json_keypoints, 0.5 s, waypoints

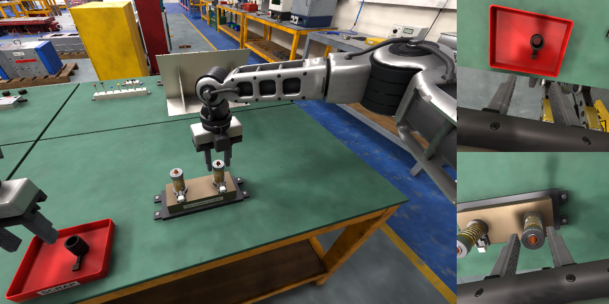R 490 -83 927, 0 0 -100, 12 -99 0, 39. L 354 269 956, 0 0 -100, -2 -100 0, 48. Base. Camera 122 -20 1287, 74 -18 -65, -24 -97 0
{"right": {"points": [489.7, -83.0, 1047.2, 486.1, -53.7, 927.2, 493.3, -112.5, 927.3]}, "left": {"points": [353.4, 269.5, 1075.9, 353.3, 235.5, 955.9, 354.4, 303.1, 955.8]}, "base": [0.0, 0.0, 0.000]}

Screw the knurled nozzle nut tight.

{"right": {"points": [489.5, -83.1, 1047.8, 488.2, -73.3, 927.8, 491.1, -93.4, 927.8]}, "left": {"points": [353.5, 269.6, 1075.7, 353.3, 235.7, 955.8, 354.4, 303.2, 955.7]}, "base": [-0.1, 0.0, 0.000]}
